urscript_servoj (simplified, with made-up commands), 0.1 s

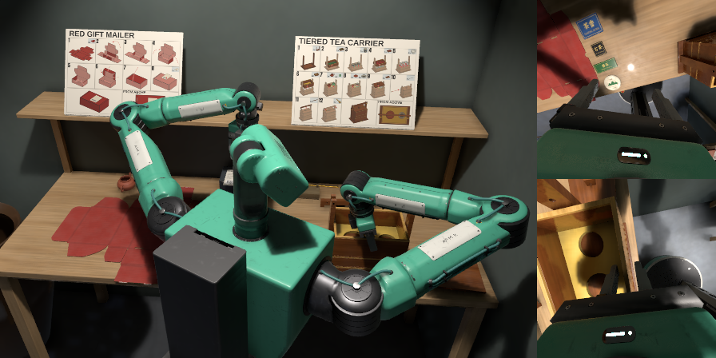R joints 106 35 -101 126 -90 99 -29, 461 -160 963, 16 -30 -94, -89 -46 0, 30. L joints 121 58 -89 122 -61 104 -112, 425 256 1134, 1 0 -100, 1 -100 0, 100. Torso joints 566. Base. Camera -591 -434 1868, 72 43 -55, 52 -85 1
right: servoj([1.8419, 0.6132, -1.7573, 2.1964, -1.5760, 1.7210, -0.4974])
right: rq_move(186)
left: servoj([2.1105, 1.0119, -1.5486, 2.1221, -1.0729, 1.8139, -1.9574])
left: rq_move(23)
set_torso([0.566])
set_base([0.000, 0.000, 0.0000])

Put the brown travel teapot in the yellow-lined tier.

right: servoj([1.8893, 0.6322, -1.7064, 2.1926, -1.4993, 1.7549, -0.5149])
left: servoj([2.0751, 1.1038, -1.5621, 2.1454, -1.1863, 1.7848, -1.9602])
set_base([0.000, 0.000, -0.0004])
